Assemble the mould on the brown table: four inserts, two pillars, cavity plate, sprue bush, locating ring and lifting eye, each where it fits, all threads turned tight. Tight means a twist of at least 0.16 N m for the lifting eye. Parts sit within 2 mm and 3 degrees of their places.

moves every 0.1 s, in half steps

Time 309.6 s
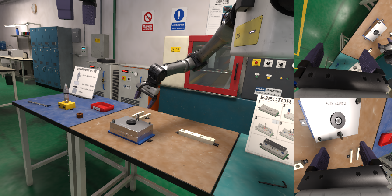C514 R498565486459590514420457542085e579509532 L452482385497600505524496597094e491437310

R521460492512500536500e557518499
R510476497508500521500
hold
R498500500
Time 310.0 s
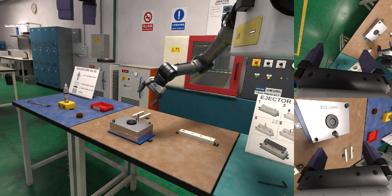C514 R501559485444581519429442539094e586511532 L452482385497600505524496597094e491437310

hold
hold
hold
hold
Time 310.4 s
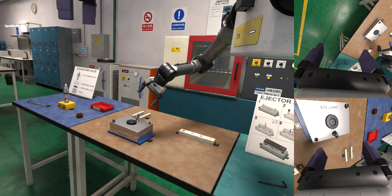C514 R501559485444581519429442539094e586511531 L452482385497600505524496597094e491437310

hold
hold
hold
hold
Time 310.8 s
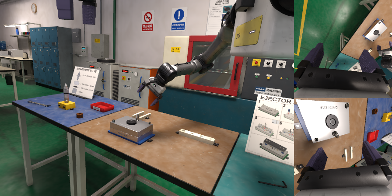C514 R501559485445581519429442539094e586511531 L452482385497600505524496597094e491437310

hold
hold
hold
hold
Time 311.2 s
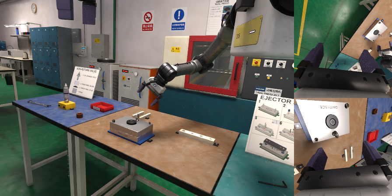C514 R501559485445581519429442539094e586511531 L452482385497600505524496597094e491437310

done
